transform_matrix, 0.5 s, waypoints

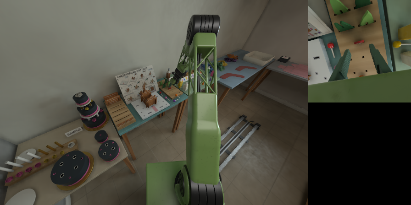R 957 -70 932, 33 20 -92, 52 -86 0, 52. Base. Camera 20 189 1633, 70 -5 -71, -7 -100 0
matrix: 0.789 0.515 0.334 0.957 0.475 -0.857 0.200 -0.070 0.389 0.001 -0.921 0.932; gripper: 0.052
base: 0.000 0.000 0.000

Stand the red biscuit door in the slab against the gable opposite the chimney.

matrix: 0.793 0.508 0.336 0.974 0.469 -0.861 0.196 -0.060 0.389 0.002 -0.921 0.883
